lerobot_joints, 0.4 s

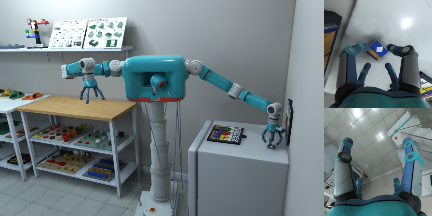R joints 47 82 -27 128 100 -104 -33, 335 -350 340, 0 0 -100, 0 100 0, 126, tips 0 -73 123, 72 0 123, 0 72 123, -72 0 123. L joints 3 57 16 51 -126 82 -63, 265 749 40, 1 0 -100, 92 -39 1, 56, tips 0 35 123, 35 0 123, 0 -35 123, -35 0 123. Torso joints 600. Base. Camera 1764 307 756, -94 -15 -31, -14 99 -4
{"right_j1.pos": 47.3, "right_j2.pos": 81.8, "right_j3.pos": -27.1, "right_j4.pos": 127.7, "right_j5.pos": 100.4, "right_j6.pos": -104.1, "right_j7.pos": -32.7, "right_grip.pos": 100, "right_thumb_x.pos": 0.0, "right_thumb_y.pos": -72.6, "right_thumb_z.pos": 123.2, "right_index_x.pos": 72.4, "right_index_y.pos": 0.0, "right_index_z.pos": 123.3, "right_middle_x.pos": 0.0, "right_middle_y.pos": 72.4, "right_middle_z.pos": 123.3, "right_ring_x.pos": -72.4, "right_ring_y.pos": 0.0, "right_ring_z.pos": 123.3, "left_j1.pos": 2.8, "left_j2.pos": 57.3, "left_j3.pos": 16.3, "left_j4.pos": 50.6, "left_j5.pos": -126.2, "left_j6.pos": 82.3, "left_j7.pos": -63.5, "left_grip.pos": 45, "left_thumb_x.pos": 0.0, "left_thumb_y.pos": 34.7, "left_thumb_z.pos": 123.3, "left_index_x.pos": 34.7, "left_index_y.pos": 0.0, "left_index_z.pos": 123.2, "left_middle_x.pos": 0.0, "left_middle_y.pos": -34.9, "left_middle_z.pos": 123.2, "left_ring_x.pos": -34.6, "left_ring_y.pos": 0.0, "left_ring_z.pos": 123.1, "t1.pos": 599.6, "forward.pos": 0.0, "left.pos": 0.0, "turn_left.pos": 0.0}

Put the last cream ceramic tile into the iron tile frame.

{"right_j1.pos": 47.4, "right_j2.pos": 81.7, "right_j3.pos": -27.2, "right_j4.pos": 127.7, "right_j5.pos": 100.3, "right_j6.pos": -104.2, "right_j7.pos": -32.7, "right_grip.pos": 100, "right_thumb_x.pos": 0.0, "right_thumb_y.pos": -72.5, "right_thumb_z.pos": 123.2, "right_index_x.pos": 72.3, "right_index_y.pos": 0.0, "right_index_z.pos": 123.3, "right_middle_x.pos": 0.0, "right_middle_y.pos": 72.3, "right_middle_z.pos": 123.3, "right_ring_x.pos": -72.3, "right_ring_y.pos": 0.0, "right_ring_z.pos": 123.3, "left_j1.pos": 4.3, "left_j2.pos": 56.9, "left_j3.pos": 15.3, "left_j4.pos": 47.5, "left_j5.pos": -126.5, "left_j6.pos": 80.7, "left_j7.pos": -65.3, "left_grip.pos": 45, "left_thumb_x.pos": 0.0, "left_thumb_y.pos": 35.1, "left_thumb_z.pos": 123.3, "left_index_x.pos": 34.9, "left_index_y.pos": 0.0, "left_index_z.pos": 123.1, "left_middle_x.pos": 0.0, "left_middle_y.pos": -35.1, "left_middle_z.pos": 123.2, "left_ring_x.pos": -34.7, "left_ring_y.pos": 0.0, "left_ring_z.pos": 123.0, "t1.pos": 599.6, "forward.pos": 0.0, "left.pos": 0.0, "turn_left.pos": 0.0}
